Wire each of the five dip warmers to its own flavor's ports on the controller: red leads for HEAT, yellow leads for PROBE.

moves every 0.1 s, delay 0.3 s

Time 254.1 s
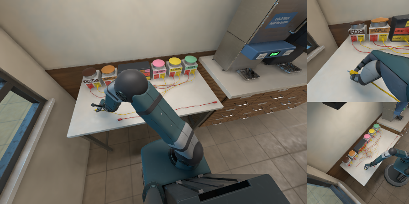C555 R399664350430568479489519597003t517534624i516558625m507545563e486555304 E488555

R544498533492518503500t502524490i503475488
R545499533492518503500
R545499533492518503500
R545500533492519503500t505523491
R545501533493519504500
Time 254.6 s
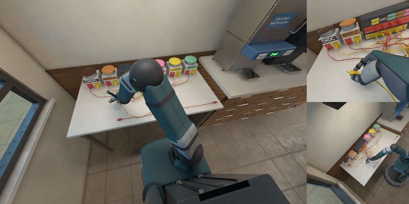C555 R421661368421561492519535592001t515535624i519558626m507545562e497549308 E488555

R545501532493519504500
R546501532493519504500
R546501532493519504500
R545502532494518504500
R544503532494518504500
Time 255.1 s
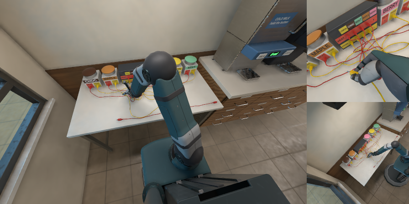C555 R445661385418556512545550574001t517535624i516557625m507545562e506547313 E488555

R545504532494519505500
R545505532494519505500
R545508532494519505500
R544511532495518505500
R540514534495517505500
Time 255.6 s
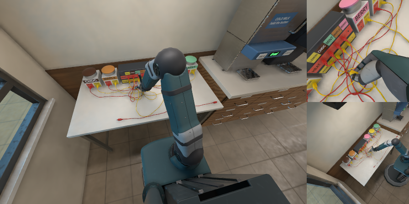C555 R468662403421551534561562549001t517535624i516557625m507545562e514548320 E488555

R536517537495517505500
R526518536496513504500t502524490i505476489
R512516533498508503500
R503512524499504501500
R501507513
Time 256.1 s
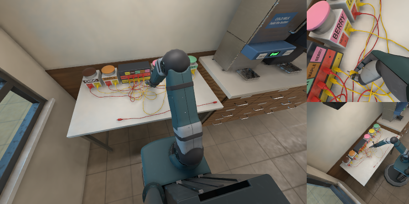C555 R489668421431549553566572520001t517535624i516557625m507545562e520556330 E488555

R501502505t502521492i504478491
Rt501513496i502486495
Rt501510497i502489496
hold
hold
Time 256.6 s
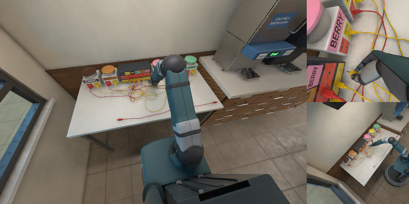C555 R491674432434549557566574513001t516535624i516558625m507545562e520564337 E488555

hold
R498501506503498499500
R497502511505496498500
R497503512504496498500
R498502511
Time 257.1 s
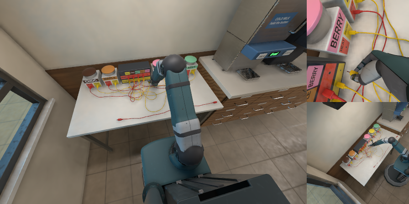C555 R492673432434548557566574514002t516534624i516558625m507545562e520564337 E488555

R498500510
R499500507
R499500505
hold
R500500502
